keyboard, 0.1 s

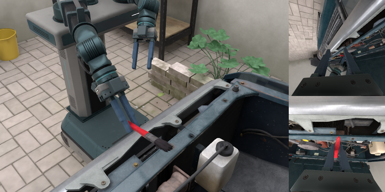R -32 520 522, 47 67 -58, 78 0 62, 13. L -9 507 813, -10 62 -78, 95 -17 -26, 44. Camera 1497, 0 62 78, 100 0 0

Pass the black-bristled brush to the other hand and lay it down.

R> w1 q1 j1 x13 L> a1 e1
